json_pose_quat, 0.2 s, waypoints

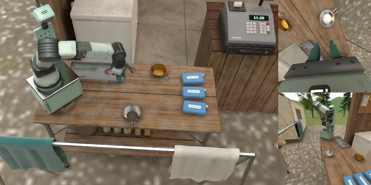R 345 261 352, -2 7 -100, 43 -90 -8, 34. Camera 1182 -357 1610, -44 40 -80, 66 75 0
{"arm": {"position": [0.345, 0.261, 0.352], "rotation": [0.038, -0.974, -0.223, 0.003], "gripper": 0.034}}

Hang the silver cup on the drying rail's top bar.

{"arm": {"position": [0.356, 0.244, 0.305], "rotation": [0.085, -0.982, -0.171, 0.000]}}
